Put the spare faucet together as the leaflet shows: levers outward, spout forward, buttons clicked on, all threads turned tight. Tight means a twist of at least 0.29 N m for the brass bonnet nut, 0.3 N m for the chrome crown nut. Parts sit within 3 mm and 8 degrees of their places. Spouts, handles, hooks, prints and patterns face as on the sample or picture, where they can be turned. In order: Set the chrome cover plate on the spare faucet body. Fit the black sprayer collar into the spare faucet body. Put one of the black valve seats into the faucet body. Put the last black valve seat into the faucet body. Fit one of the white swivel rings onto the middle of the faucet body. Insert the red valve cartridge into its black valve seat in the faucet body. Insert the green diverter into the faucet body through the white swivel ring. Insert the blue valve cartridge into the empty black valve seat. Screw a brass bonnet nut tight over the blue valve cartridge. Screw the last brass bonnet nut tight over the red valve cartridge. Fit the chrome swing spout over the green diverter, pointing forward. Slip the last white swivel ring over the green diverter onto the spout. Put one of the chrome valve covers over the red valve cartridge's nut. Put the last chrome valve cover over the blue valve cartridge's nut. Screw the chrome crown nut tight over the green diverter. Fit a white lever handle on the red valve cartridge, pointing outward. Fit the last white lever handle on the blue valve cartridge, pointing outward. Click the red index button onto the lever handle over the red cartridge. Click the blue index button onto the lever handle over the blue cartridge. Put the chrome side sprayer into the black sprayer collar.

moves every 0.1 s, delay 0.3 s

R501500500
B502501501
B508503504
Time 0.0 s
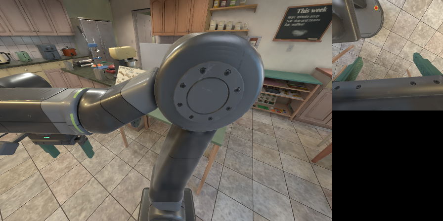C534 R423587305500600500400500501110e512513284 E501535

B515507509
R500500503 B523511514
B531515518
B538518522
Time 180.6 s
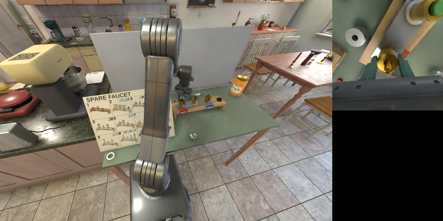C546 R530637402500600500578500438041e499522335 E486546

R499499499501550501500
R499499499501550501500
R499499499501550501500
R499499499501550500500
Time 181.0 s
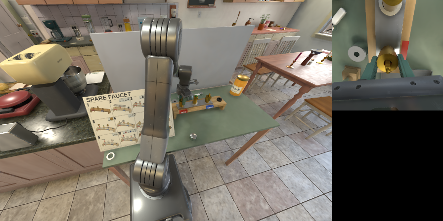C546 R530637402500600500529500404041e499522335 E486546

R499499499501550500500
R499499499501550500500
R499499499501550500500
R499499499502550500500
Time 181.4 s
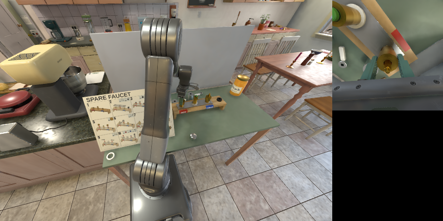C546 R530637402500600500457500410041e499522335 E486546

R499499499502550500500
R499499499501550500500
R499499499501550500500
R499499499501550500500
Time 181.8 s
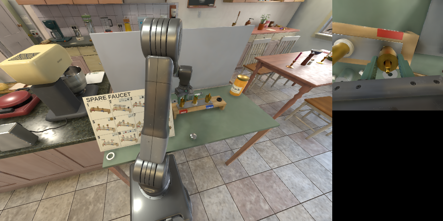C546 R530637402500600500407500463041e499522335 E486546

R499499498501546499500
R499499498501536499500
R499499498501525499500
R499499499501512499500
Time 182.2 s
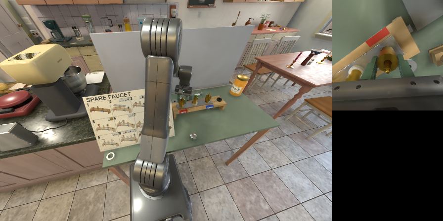C546 R530637402500600500406500535041e499522335 E486546

hold
hold
R499499499501500500510
hold
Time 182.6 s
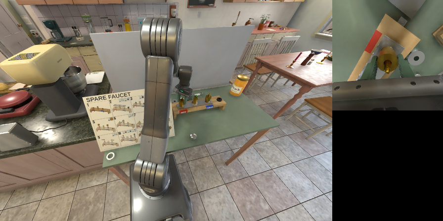C546 R531637402500600500421500561041e499522335 E486546

hold
hold
R499499498500492499500
R500499498500473499500
R499500499500457500500
